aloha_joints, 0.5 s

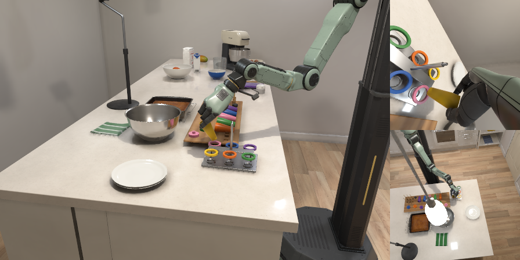R joints -40 28 80 -10 -65 -43, 654 412 147, 52 -29 -80, 35 93 -11, 20, tips 20 29 148, 20 83 150, 8 54 75, -14 52 67. Torso joints 823. Base. Camera 496 1556 588, 16 -91 -38, -98 -17 0
[-0.702, 0.485, 1.405, -0.172, -1.127, -0.744, 0.17, 0.020, 0.029, 0.148, 0.020, 0.083, 0.150, 0.008, 0.054, 0.075, -0.014, 0.052, 0.067, 0.823, 0.000, 0.000, 0.000]

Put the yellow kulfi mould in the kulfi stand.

[-0.909, 0.521, 1.179, -0.841, -0.920, -0.295, 0.04, 0.021, 0.042, 0.146, 0.022, 0.071, 0.147, 0.008, 0.053, 0.076, -0.014, 0.052, 0.067, 0.823, 0.000, 0.000, 0.000]
